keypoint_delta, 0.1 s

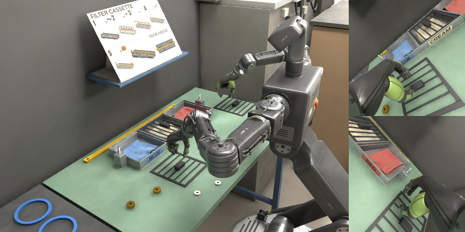R 238 818 1713, -3 100 0, -94 -3 35, 33, tips 15 23 124, 23 71 125, 6 71 125, -10 40 66, -21 39 60. L -18 834 1206, 0 100 0, 81 0 -59, 34, tips 15 -22 125, 24 -71 125, 7 -72 126, -10 -40 66, -22 -39 60. Base. Camera 915, -2 48 88, 100 5 0

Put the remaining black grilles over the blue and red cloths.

R528508525505499491503500509t499500500i500499500m500500500r500500500l500500500 L500500500503500497496500503t500500500i500499500m500500500r500500499l500500499 B500500500
